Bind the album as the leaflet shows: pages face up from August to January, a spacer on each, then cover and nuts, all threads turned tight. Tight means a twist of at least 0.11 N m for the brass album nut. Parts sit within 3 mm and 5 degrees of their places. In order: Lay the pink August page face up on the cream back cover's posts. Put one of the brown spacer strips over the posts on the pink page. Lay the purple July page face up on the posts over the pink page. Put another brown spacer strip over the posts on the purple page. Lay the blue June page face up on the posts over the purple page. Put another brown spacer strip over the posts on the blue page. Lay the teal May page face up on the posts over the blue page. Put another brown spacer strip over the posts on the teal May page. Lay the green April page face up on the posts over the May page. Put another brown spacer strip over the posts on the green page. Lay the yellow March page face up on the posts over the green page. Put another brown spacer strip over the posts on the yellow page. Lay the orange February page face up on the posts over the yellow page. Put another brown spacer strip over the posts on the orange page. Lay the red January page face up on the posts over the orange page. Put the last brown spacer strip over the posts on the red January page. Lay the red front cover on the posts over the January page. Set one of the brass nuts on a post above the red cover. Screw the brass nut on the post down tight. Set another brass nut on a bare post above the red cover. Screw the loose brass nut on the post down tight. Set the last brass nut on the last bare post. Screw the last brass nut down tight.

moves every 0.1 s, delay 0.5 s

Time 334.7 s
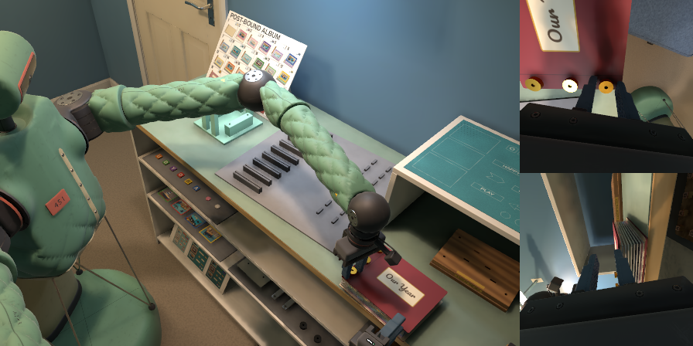C543 R580721369575499567507599493026e426671299 L560725404499600500417500445030e499661516

L499498501500444500500e499496487
L499498502501444500500
L499497501501444500500
L499499501500445500500
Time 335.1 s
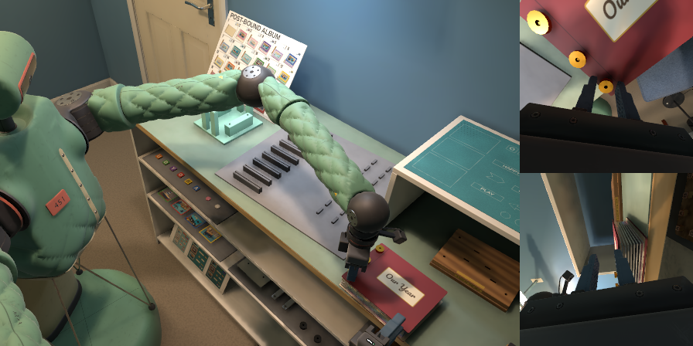C543 R580722369574499567507599493026e426672299 L559725404499600500482500402030e498658515

L499499501500445500500
L499498501500445500500
L499498501500449500500
L499498501500467500500
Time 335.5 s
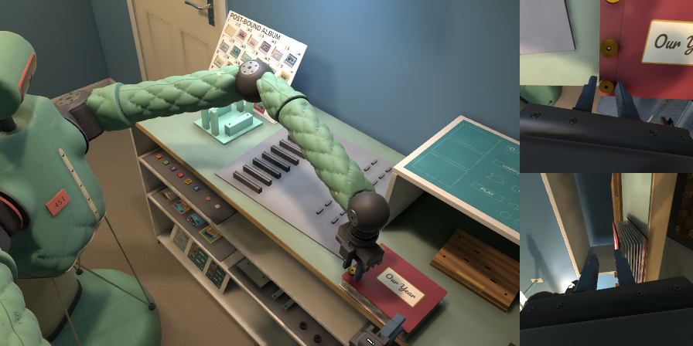C543 R580721369574499567507599493026e426672299 L560725404499600500558500418030e497653514

hold
L499498501500498500500
L499498502500500500470
hold
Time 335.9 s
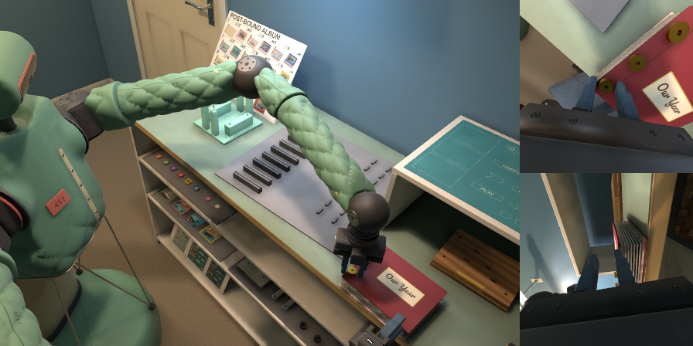C543 R580721369574499567507599493026e426672299 L560725404499600500599501485030e495649513

hold
hold
hold
hold
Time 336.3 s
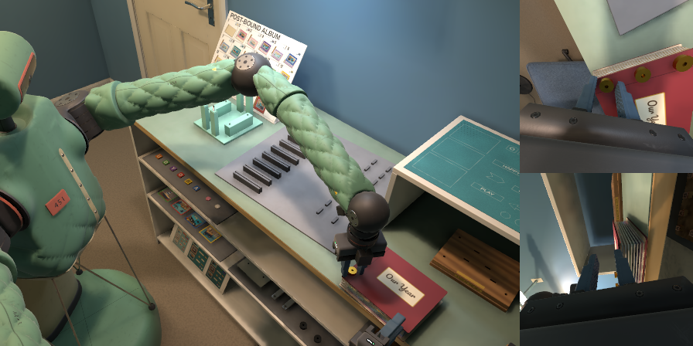C543 R580721369574499567507599493026e426672299 L559725404499600500599501514030e495647512

hold
L499498501500522500500e503511491
L499498501500545500500
L499499501499556500500
L499499501499556500500
L499499501499554500500
